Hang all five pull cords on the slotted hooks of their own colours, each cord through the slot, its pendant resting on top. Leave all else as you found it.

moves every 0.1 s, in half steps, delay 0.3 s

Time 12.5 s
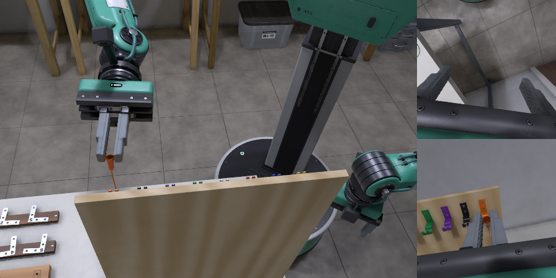C550 R472605331505507400400498495013e440581473 L592702361500600501590500456110e683655381

R504496487
R505496489
R505500489
R504502490
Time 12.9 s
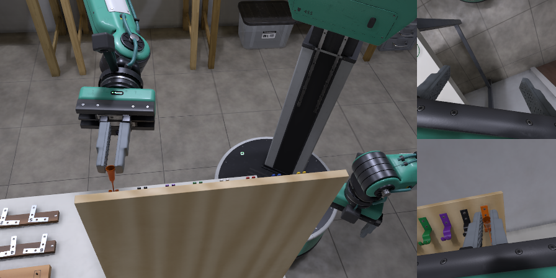C550 R473604326505507400400498495013e441580468 L592702360500600501590500456110e683655381

R503508494
R503512497
R503512500
R501510501
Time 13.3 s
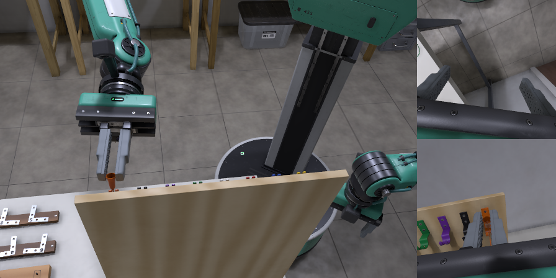C550 R474605323505507400400498495013e442580465 L592702360500600501590500456110e683655381

R501508501
R503506500
hold
hold
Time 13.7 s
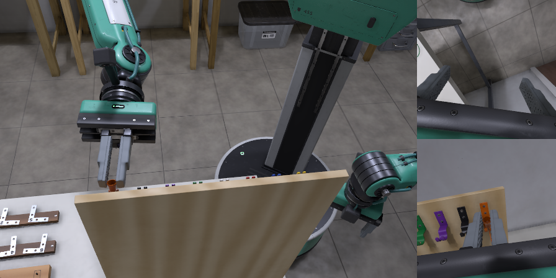C550 R474608323505507400400498495013e442583465 L592702360500600501590500456110e683655381

hold
hold
hold
hold
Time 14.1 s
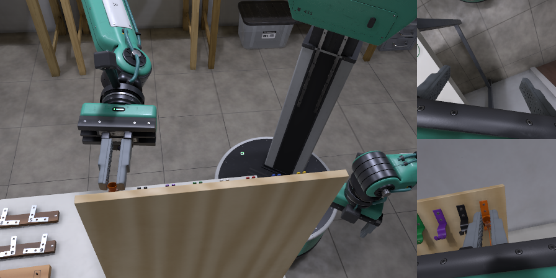C550 R474609322505507400400498495013e442584464 L592702360500600501590500456110e683655381

hold
hold
hold
hold
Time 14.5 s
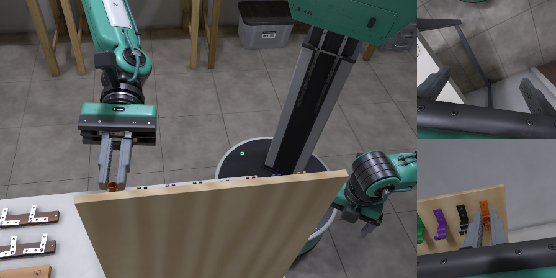C550 R474609322505507400400498495013e442584464 L592702360500600501590500456110e683655381

hold
hold
hold
hold
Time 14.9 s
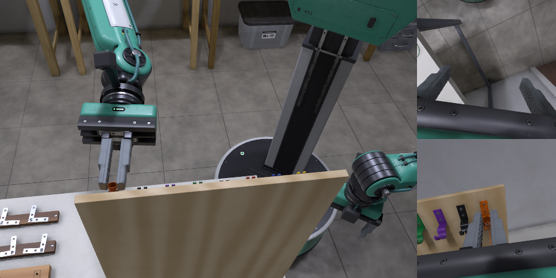C550 R474609322505507400400498495013e442584464 L592702360500600501590500456110e683655381

hold
hold
hold
hold
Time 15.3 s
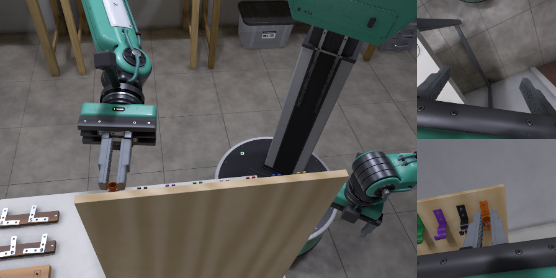C550 R474609322505507400400498495013e442584464 L592702360500600501590500456110e683655381

hold
hold
hold
hold
